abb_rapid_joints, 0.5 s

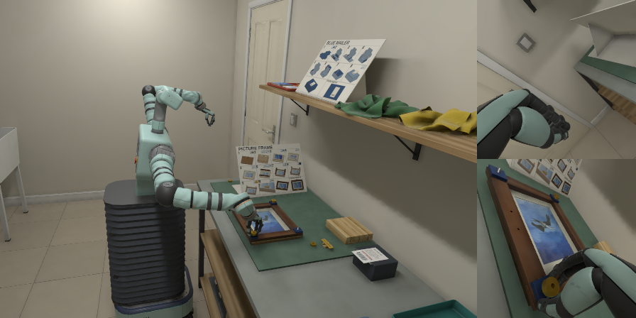R joints -13 83 17 86 129 -67 -27, 404 -564 897, -1 0 -100, 89 46 -1, 28, tips 13 19 105, 20 61 106, 5 58 105. L joints 36 140 -18 120 139 -53 35, 410 361 1156, 1 0 -100, -100 3 -1, 0, tips 12 -36 104, 20 -41 105, 6 -43 105. Torso joints 218. Base. Camera -45 -1661 1635, 30 90 -33, 95 -30 5
T_ROB_R: MoveAbsJ [-13.4,83.3,17.4,86.0,129.0,-67.3,-27.1], vmax, fine, tool0;
T_ROB_R: g_MoveTo 28.4;
T_ROB_R: Set_thumb [12.9,18.8,104.8];
T_ROB_R: Set_index [20.1,61.1,105.8];
T_ROB_R: Set_middle [4.7,58.5,104.8];
T_ROB_L: MoveAbsJ [36.4,140.2,-17.9,120.1,139.4,-53.4,35.3], vmax, fine, tool0;
T_ROB_L: g_MoveTo 0.0;
T_ROB_L: Set_thumb [11.7,-36.0,103.9];
T_ROB_L: Set_index [19.9,-41.5,105.4];
T_ROB_L: Set_middle [5.5,-43.4,104.8];
Set_torso [217.6];
Set_base [0.0,0.0,0.0];

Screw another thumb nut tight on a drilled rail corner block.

T_ROB_R: MoveAbsJ [26.0,78.3,-8.3,57.9,156.2,-124.6,-58.7], vmax, fine, tool0;
T_ROB_R: g_MoveTo 24.4;
T_ROB_R: Set_thumb [12.9,21.8,103.8];
T_ROB_R: Set_index [19.6,55.7,104.7];
T_ROB_R: Set_middle [5.5,58.6,104.9];
T_ROB_L: MoveAbsJ [36.5,140.3,-18.1,120.2,139.4,-53.4,35.3], vmax, fine, tool0;
T_ROB_L: Set_thumb [12.1,-38.6,102.9];
T_ROB_L: Set_index [19.4,-39.8,105.1];
T_ROB_L: Set_middle [5.6,-41.4,104.2];
